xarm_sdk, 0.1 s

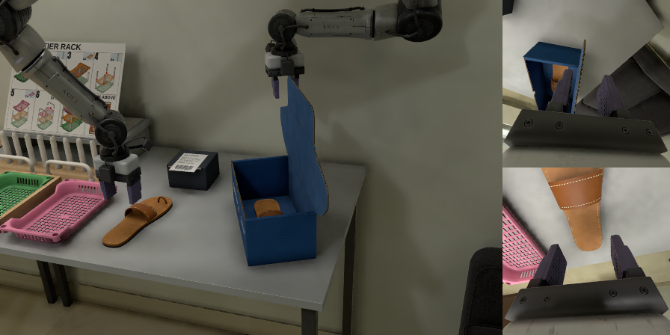R -111 -349 106, 0 0 -100, 56 83 0, 65. L -257 99 277, 0 0 -100, 4 100 0, 38. Base. Camera 1073 -208 712, -89 14 -43, 17 98 -5
right.set_servo_cartesian([-111.4, -348.6, 106.3, 179.9, -0.1, 146.0])
right.set_gripper_position(588)
left.set_servo_cartesian([-257.3, 98.7, 276.6, 180.0, 0.1, 177.7])
left.set_gripper_position(346)
base.move(0.0, 0.0, 0.0)

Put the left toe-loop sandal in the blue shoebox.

right.set_servo_cartesian([-111.6, -348.6, 106.3, 180.0, -0.1, 146.0])
right.set_gripper_position(846)
left.set_servo_cartesian([-257.3, 98.8, 276.6, 180.0, 0.1, 177.7])
base.move(0.1, 0.0, 0.0)
